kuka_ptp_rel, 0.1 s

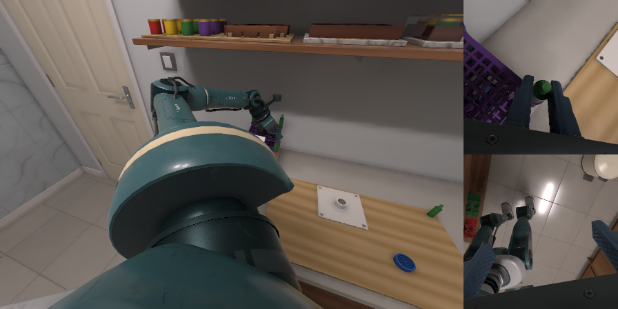R joints 10 131 22 115 -38 97 -147, 284 -304 478, 0 0 -100, 0 -100 0, 110. L joints 84 104 -99 80 -60 42 -41, 386 666 192, 64 -3 -76, -4 -100 1, 18. Torso joints 487. Base. Head 77 38. Camera 49 84 588, 18 77 -62, 97 -22 0

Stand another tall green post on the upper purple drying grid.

L: PTP_REL {A1 0.00, A2 -0.07, A3 -0.06, A4 -0.08, A5 0.07, A6 -0.04, A7 -0.06}
L: GRIP(0.0)
